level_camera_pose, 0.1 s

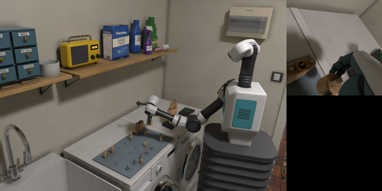R 73 793 1583, 0 100 0, 4 0 100, 36, tips 15 21 124, 23 72 125, 6 72 125, -10 41 57, -22 41 51. Base. Camera 1761, 1 35 94, 100 -3 0
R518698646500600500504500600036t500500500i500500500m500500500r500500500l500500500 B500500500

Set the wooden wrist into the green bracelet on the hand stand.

R521691653500600500503500600022t501511498i500495499m500495499r499502499
